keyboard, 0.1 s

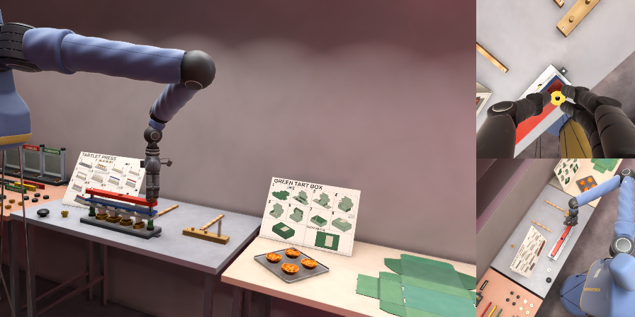R -346 438 1447, 0 100 0, 32 0 -95, 15, tips 0 -19 175, 15 18 177, -15 19 177. Base. Camera 1419, 1 17 99, 100 -7 0

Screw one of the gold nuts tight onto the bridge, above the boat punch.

> e10 x14
